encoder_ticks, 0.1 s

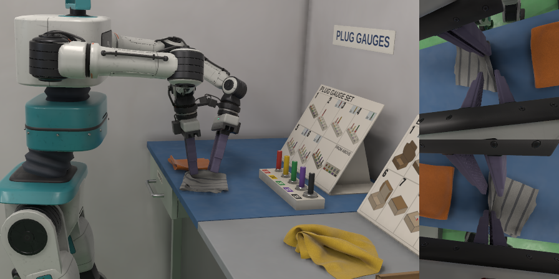R joints 88 -6 -107 88 -101 71 -94, 388 113 858, 14 5 -99, 20 -98 -2, 4. L joints 84 37 -103 85 110 -70 -129, 449 129 859, -24 -30 -92, -20 94 -26, 27. Torso joints 393. Base. Camera 350 -1567 1350, 5 97 -23, 100 -4 3
3046,1977,834,3052,900,2861,980,4,3005,2467,874,3015,3303,1252,583,27,393,0,0,2048

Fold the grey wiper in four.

3046,1977,834,3052,900,2861,980,30,3005,2467,874,3015,3303,1252,583,30,393,0,0,2048
